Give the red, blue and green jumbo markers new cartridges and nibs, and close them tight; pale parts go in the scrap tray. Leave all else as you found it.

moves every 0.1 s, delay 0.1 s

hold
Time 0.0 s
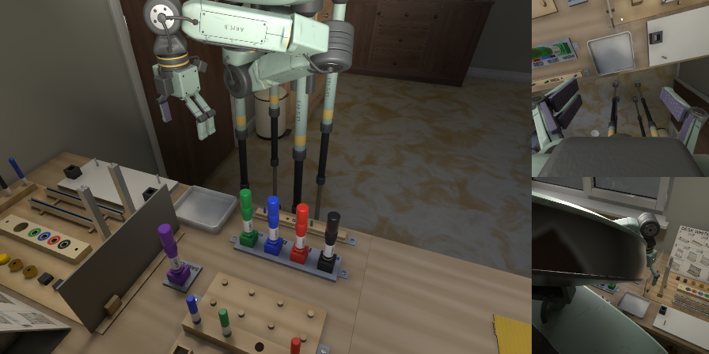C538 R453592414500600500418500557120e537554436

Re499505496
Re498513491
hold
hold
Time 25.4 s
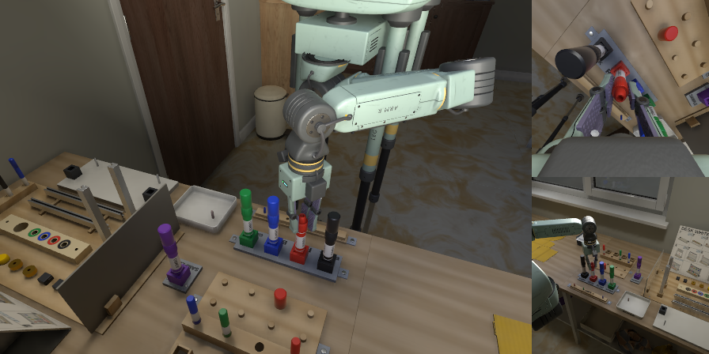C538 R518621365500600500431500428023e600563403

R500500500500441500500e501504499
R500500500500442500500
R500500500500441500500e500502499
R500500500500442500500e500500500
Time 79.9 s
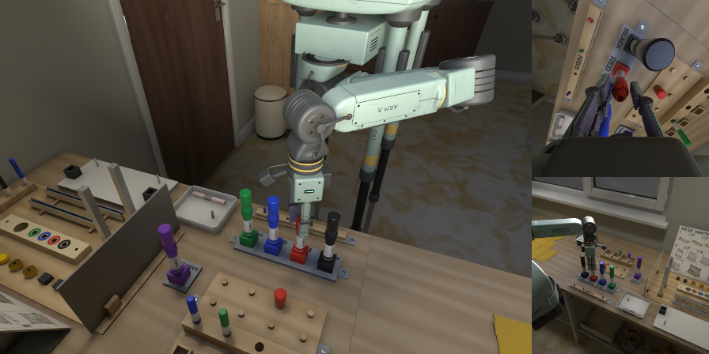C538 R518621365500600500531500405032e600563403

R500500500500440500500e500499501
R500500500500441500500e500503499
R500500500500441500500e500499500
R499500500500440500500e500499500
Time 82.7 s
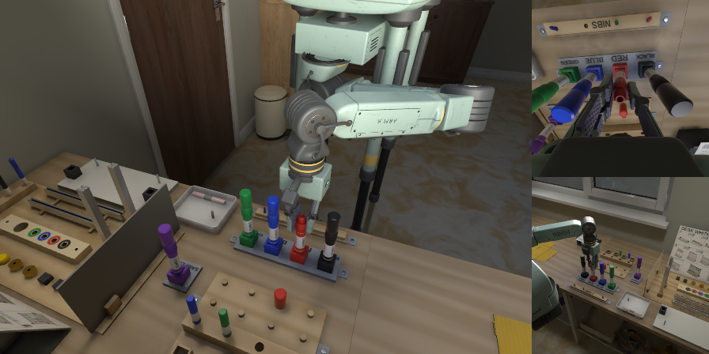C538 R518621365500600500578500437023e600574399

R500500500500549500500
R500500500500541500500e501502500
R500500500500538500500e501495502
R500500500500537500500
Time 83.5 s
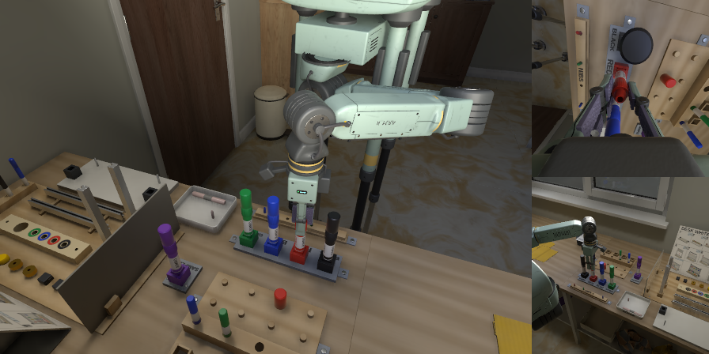C538 R518621365500600500466500406023e600573399

R500500500500537500500
R500499500500537500500e501501500
R500499500500536500500e500493502
R500499500500535501500
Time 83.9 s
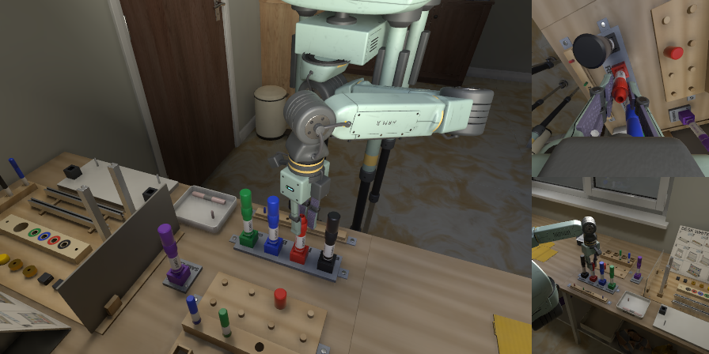C538 R518621365501600500422501437023e600574399

R500499500500528501500
R500499500500519500500
R500500500500495500500
hold
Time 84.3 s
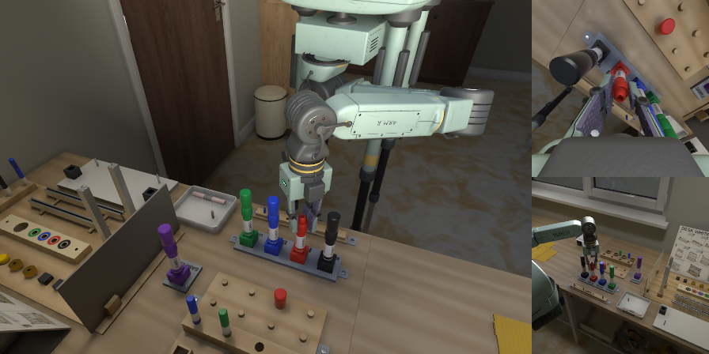C538 R518621365500600500406500465023e601575399

hold
hold
hold
R500500500500516500500
R500500500500530499513e499493501
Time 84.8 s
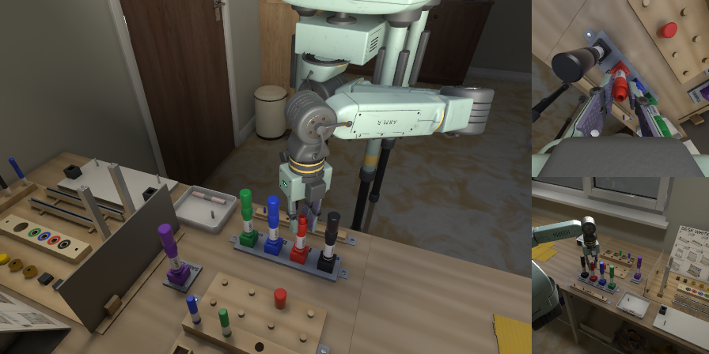C538 R518621365500600500406500466023e601576399

R500500500500525499500e501487504
R500500500500514500500
R500500500
hold
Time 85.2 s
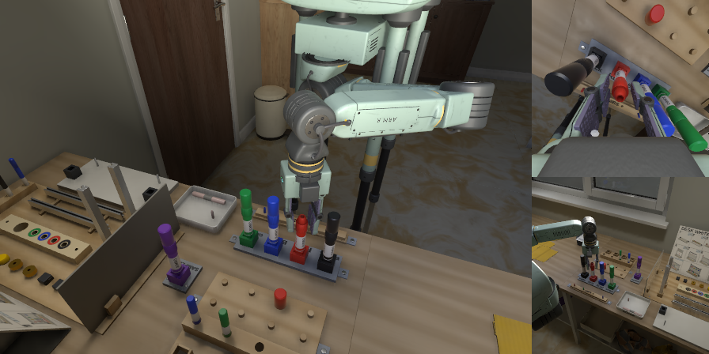C538 R518621365500600500401500489036e600573399

hold
R500490500
R500480500
R501472501500502500500
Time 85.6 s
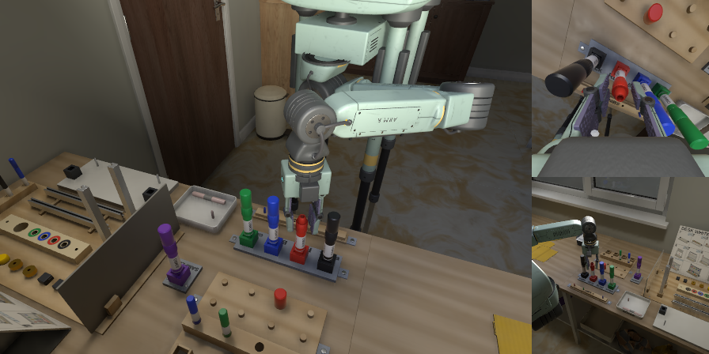C538 R518617365500600500401500489036e600571400

R503471504500504500482
R510480511500506500500
R518494519500509500500e517498518
R525511525500512500500e525497529
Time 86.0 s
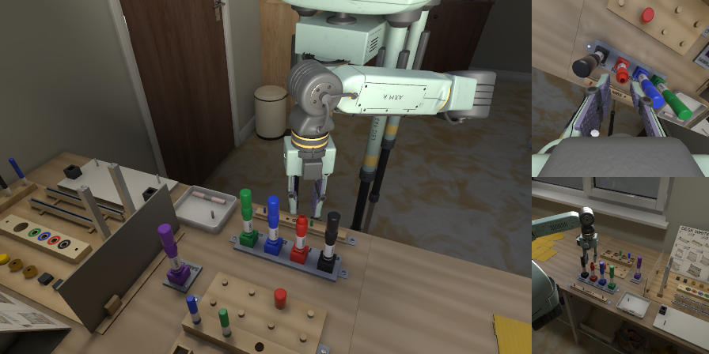C538 R522609370500600500400500499021e603568404

R529522527500514500500e529505533
R530531525500515500500
R529537519500516500500
R525541512501515500500
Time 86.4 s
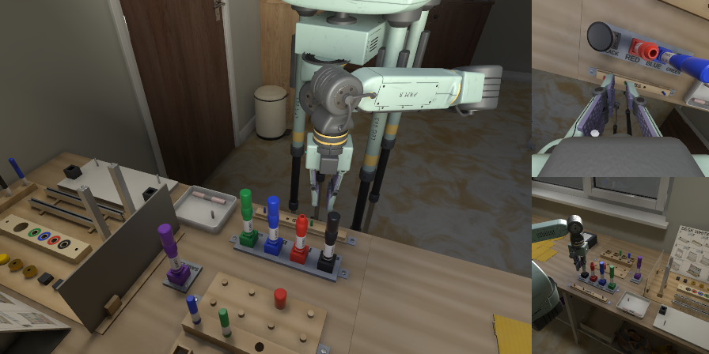C538 R533619379500600499402500518018e616575417

R522541506501514499500
R515535500500512499500
R509526498500508500500
R504513498
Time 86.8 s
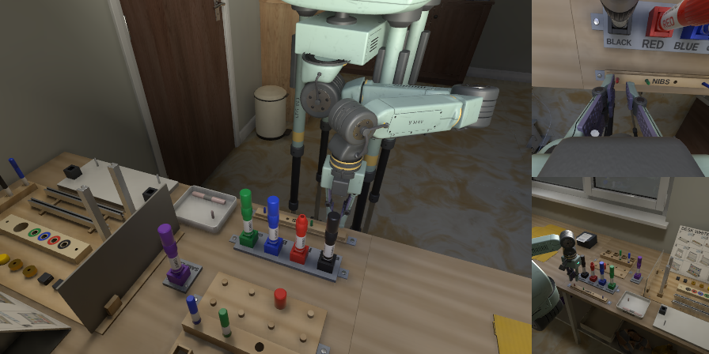C538 R541635381500600500407500536018e621587423

R501504499500501499500
hold
R499500500500500500500
hold
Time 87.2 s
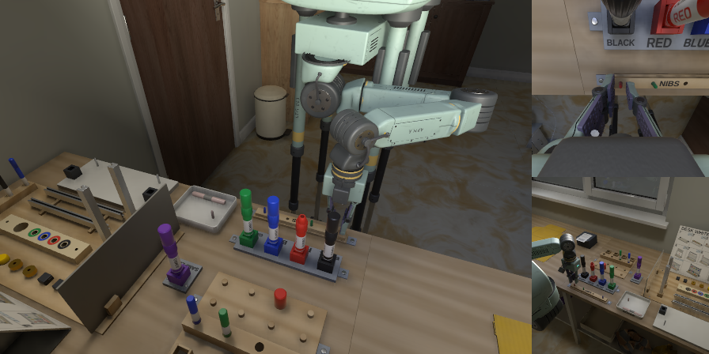C538 R541638381500600500408500538018e621587423

hold
R500505500
R500510500
R500511500
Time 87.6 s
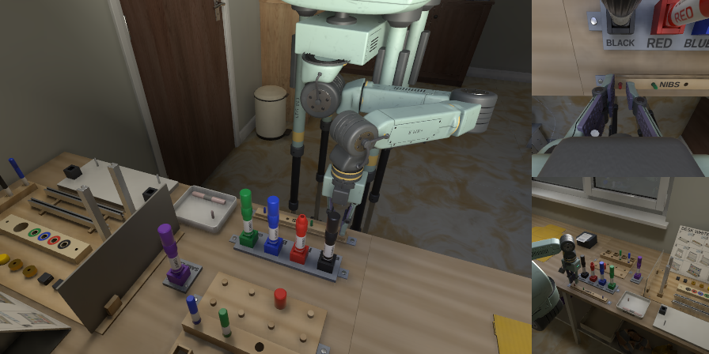C538 R541640381500600500407500538018e621588423

R500510500500500500482
R500507500
hold
hold
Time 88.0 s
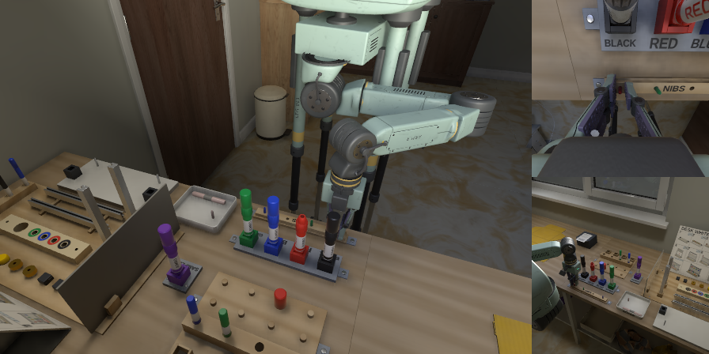C538 R541643381500600500408500538007e621590423

hold
hold
hold
R500490500
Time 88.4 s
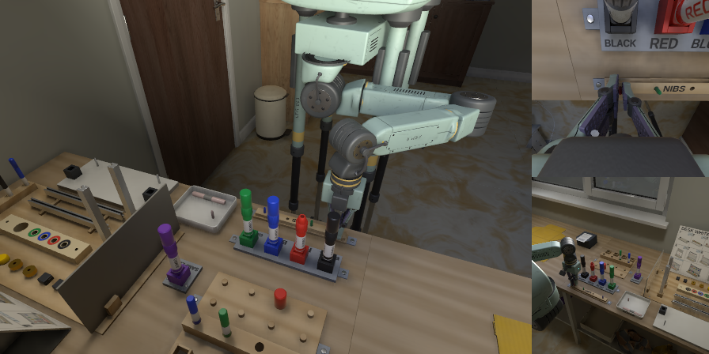C538 R541642381500600500408500538005e621590423

R498478499
R492465495
R486456490
R480455486e482467478
